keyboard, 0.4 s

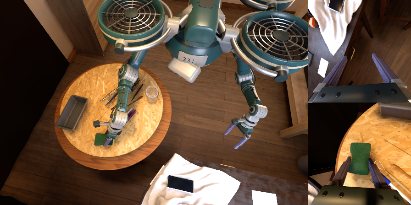R -252 855 193, -47 86 -20, -3 21 98, 52. L 425 896 198, -24 89 -38, -28 32 91, 80. Camera 882, 0 90 43, 100 0 0

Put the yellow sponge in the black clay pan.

R> s18 x2
